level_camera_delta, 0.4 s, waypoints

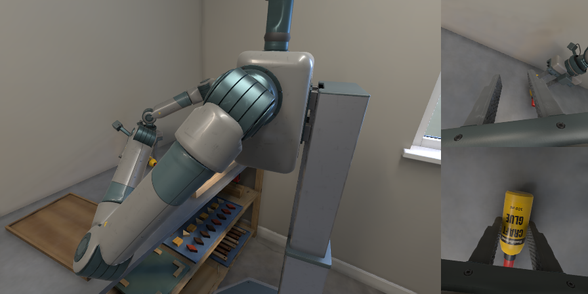R -383 586 1135, -7 100 -2, 69 7 72, 41. L -376 388 847, -53 47 71, 36 -63 69, 45. Base. Camera 614, 1 40 92, 100 -2 0

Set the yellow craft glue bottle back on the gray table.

R500500500500499500519 L500500500 B500500500
